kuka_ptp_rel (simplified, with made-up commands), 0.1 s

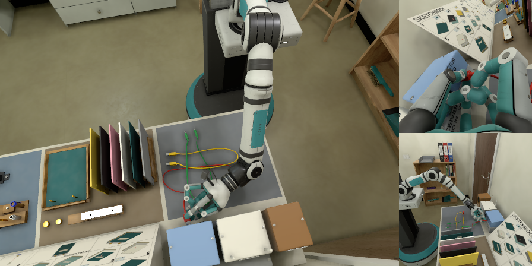R joints 14 59 81 -117 59 -38, 766 -371 96, 43 -89 -14, -10 11 -99, 8, tips 0 -8 147, 26 -8 108, 7 13 148, -7 13 148, 20 6 94. Torso joints 554. Base. Camera 859 -324 927, -40 4 -91, 19 98 -4

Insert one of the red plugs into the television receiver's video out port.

PTP_REL {A1 -0.21, A2 0.47, A3 -0.96, A4 0.92, A5 0.20, A6 -0.84}
GRIP(0.0)
